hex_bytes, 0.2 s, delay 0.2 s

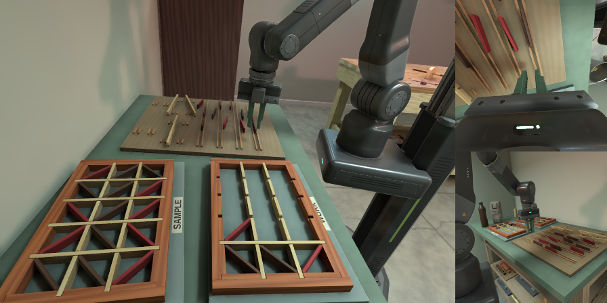R 103 295 637, 0 100 -1, 98 0 -18, 16. Camera 368, 4 53 85, 100 -8 0

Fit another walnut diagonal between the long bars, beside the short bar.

92D80D8367FD80976CDB8
